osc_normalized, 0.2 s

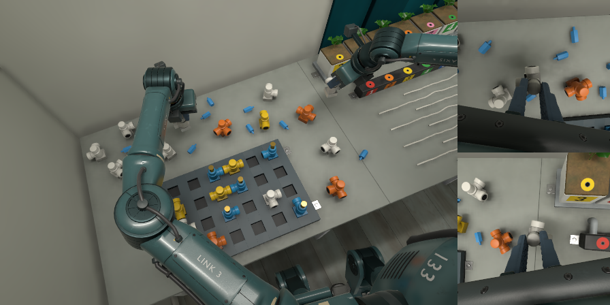R 617 -86 115, 35 15 -92, 40 -92 0, 20. L 627 365 108, 21 -3 -98, -15 -99 0, 20. Base. Camera 147 300 798, 44 -5 -90, -24 -97 -6

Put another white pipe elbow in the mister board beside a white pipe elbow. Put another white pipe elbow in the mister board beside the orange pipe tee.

[-0.159, 0.134, 0.018, -0.002, -0.003, 0.234, 0.69, -0.146, -0.004, 0.014, 0.005, -0.003, 0.209, 0.68, 0.000, 0.000, 0.000]
